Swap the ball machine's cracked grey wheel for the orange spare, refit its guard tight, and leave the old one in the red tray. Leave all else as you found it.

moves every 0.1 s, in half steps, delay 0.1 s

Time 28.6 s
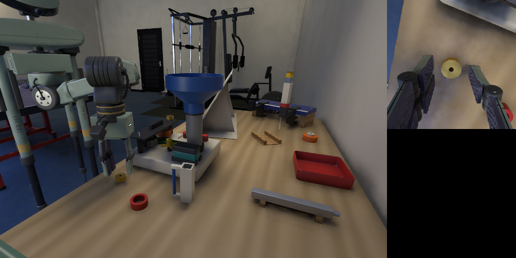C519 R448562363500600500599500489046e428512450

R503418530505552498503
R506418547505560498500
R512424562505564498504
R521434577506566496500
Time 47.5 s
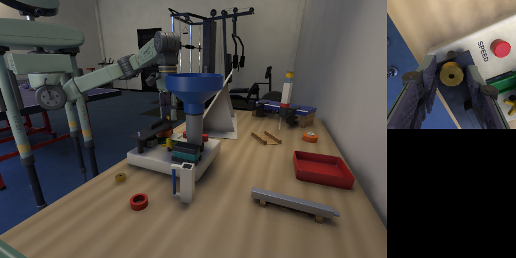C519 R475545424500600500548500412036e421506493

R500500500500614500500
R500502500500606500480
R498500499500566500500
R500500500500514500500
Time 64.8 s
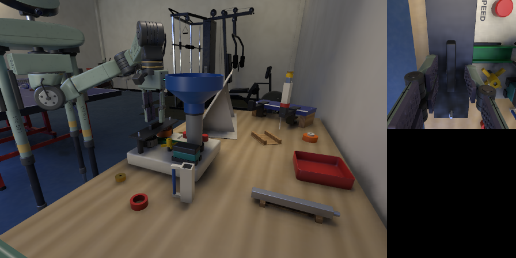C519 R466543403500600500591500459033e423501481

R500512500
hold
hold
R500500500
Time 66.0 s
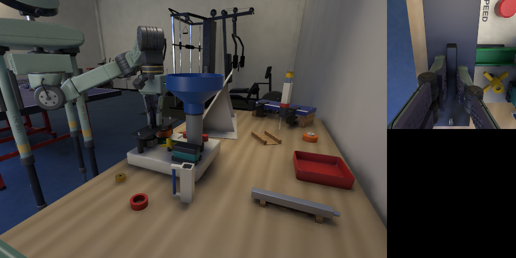C519 R466543403500600500591500459011e423501481

R492466485500496500500
R483466467502490501500
R474472443502478501500
R470484423500466500500
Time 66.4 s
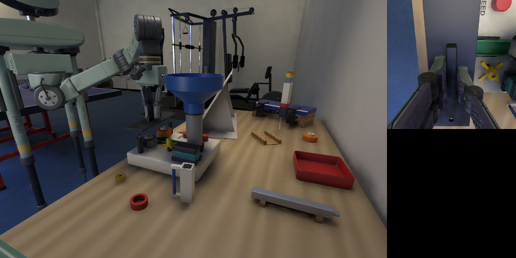C519 R464537398500600500593500463011e423497474

R469492412500462500500
R470498410498460499500
R470502410498460499500
R472506411498460499500
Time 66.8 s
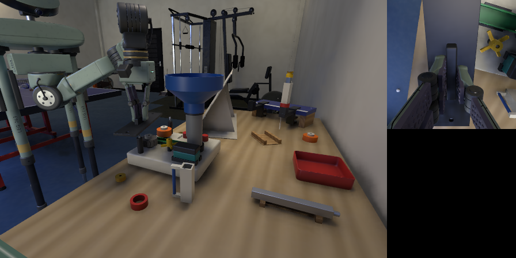C519 R457535380500600500600500491011e422495459

R473510409500462500500
R475516410501462498500
R475520410499460497500
R476524413498460499500
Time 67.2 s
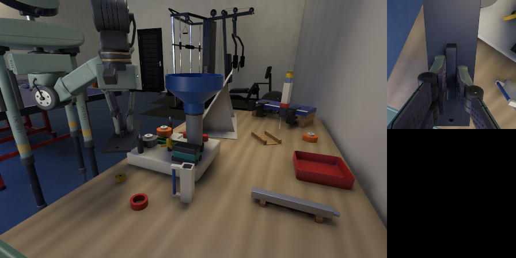C519 R452538361500600501598500519011e420496441

R477532415498460499500
R478540416500460500500
R480548422498462499500
R481554429498462499500
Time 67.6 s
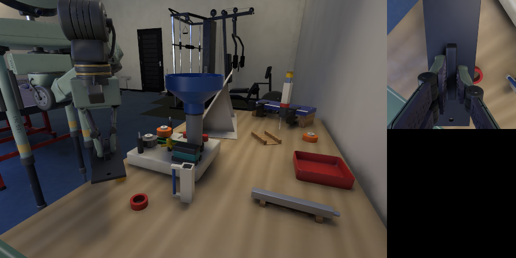C519 R447545343499600501588500547011e416502425

R486566442499462497500
R489574455500464500500
R493570472500478500500
R497560488498490499500
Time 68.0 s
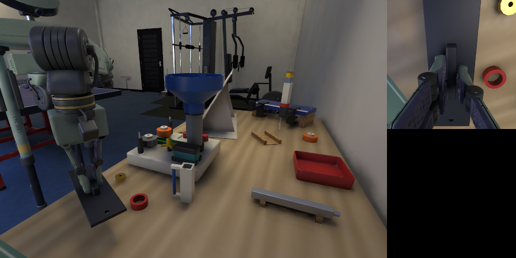C519 R444559332500600501573500568011e414509416

R498542495498498499500
R500532500
R500522500
R501514503
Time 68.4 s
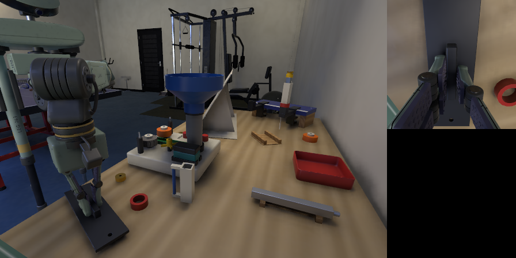C519 R444568331500600500572500570011e416512417

R502506501
R502502501500500500516
R500502500
hold
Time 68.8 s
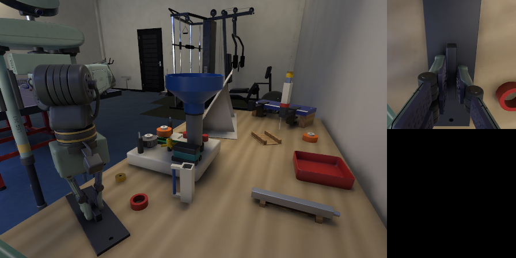C519 R444569331500600500572500570014e416512417

hold
R500498500
hold
hold
hold
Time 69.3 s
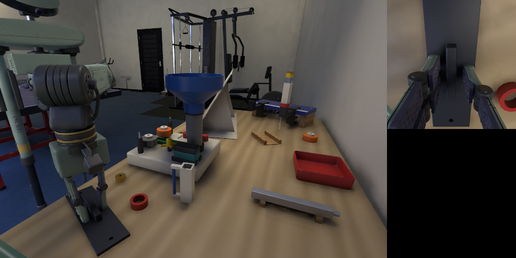C519 R444569331500600500572500570028e416512417

hold
R500496500e497488496
R500484500e496476498
R500466500e498466499
R500450500e498458499
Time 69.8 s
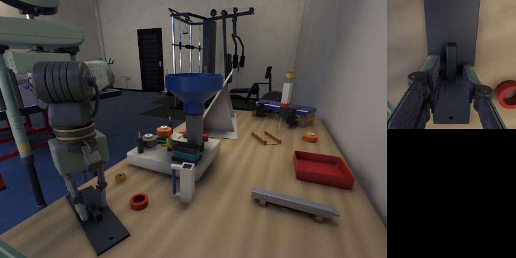C519 R444566331500600500572500570028e415508417

R500450500e498456499
R498458499e500460500
R500462500e500462500
R500462500e500462500
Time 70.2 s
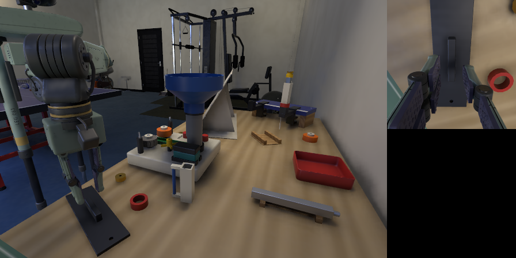C519 R444556331500600500572500570028e415499416

R500466500e500464500
R500480500e504472502
hold
hold
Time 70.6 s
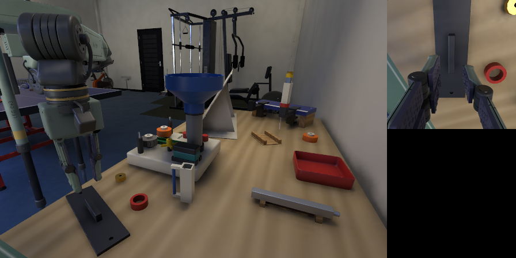C519 R444551331500600500572500570028e416494417

hold
hold
R501498503500500500504
R505496522502508501500
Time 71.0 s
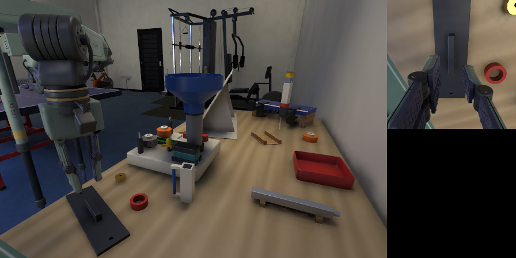C519 R444552331500600500572500570028e416494417

R513494546503518504510
R520490570505534504500
R523490585508548506510
R526490593511558505500
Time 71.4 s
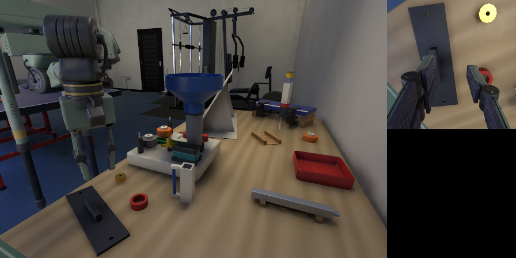C519 R447550344498600504586500552041e421492428

R528488598511562505511
R527486600512562503500
R528488602514562502510
R528488598514562502500
